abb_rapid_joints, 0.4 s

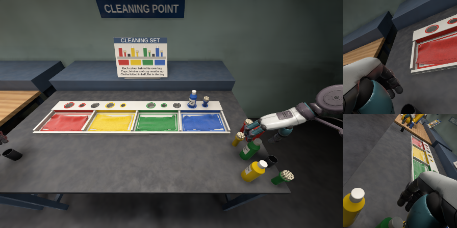R joints 130 90 -118 119 117 -59 -61, 498 -394 171, 0 -1 -100, 21 98 -1, 67, tips 21 14 153, 30 102 154, 5 102 155. L joints 55 106 -66 95 75 -23 40, 493 821 107, 0 0 -100, -88 -48 0, 60, tips 21 -18 154, 30 -98 155, 6 -98 155. Torso joints 473. Base. Head 0 46. Camera 201 0 635, 70 0 -72, 0 -100 0
T_ROB_R: MoveAbsJ [130.4,90.0,-117.5,118.6,116.5,-58.7,-60.7], vmax, fine, tool0;
T_ROB_R: g_MoveTo 67.5;
T_ROB_R: Set_thumb [21.4,13.8,153.4];
T_ROB_R: Set_index [29.9,101.8,154.4];
T_ROB_R: Set_middle [5.3,101.6,154.8];
T_ROB_L: MoveAbsJ [54.6,105.9,-65.5,95.4,75.1,-22.7,40.2], vmax, fine, tool0;
T_ROB_L: g_MoveTo 59.7;
T_ROB_L: Set_thumb [21.3,-17.8,153.5];
T_ROB_L: Set_index [29.8,-97.8,154.8];
T_ROB_L: Set_middle [5.6,-97.9,154.9];
Set_torso [472.7];
Set_base [0.0,0.0,0.0];
Set_head [0.0,45.8];

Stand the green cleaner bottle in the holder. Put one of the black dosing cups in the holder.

T_ROB_R: MoveAbsJ [129.4,89.7,-117.9,118.4,116.3,-57.5,-61.4], vmax, fine, tool0;
T_ROB_R: g_MoveTo 68.2;
T_ROB_R: Set_thumb [21.5,13.3,153.4];
T_ROB_R: Set_index [29.9,102.0,154.4];
T_ROB_R: Set_middle [5.4,101.8,154.8];
T_ROB_L: MoveAbsJ [54.5,105.3,-66.0,95.1,73.7,-22.3,41.4], vmax, fine, tool0;
T_ROB_L: g_MoveTo 60.3;
T_ROB_L: Set_thumb [20.9,-17.2,153.5];
T_ROB_L: Set_index [29.8,-98.0,154.8];
T_ROB_L: Set_middle [5.6,-98.0,154.9];
Set_base [0.0,0.1,0.0];
Set_head [0.1,45.8];
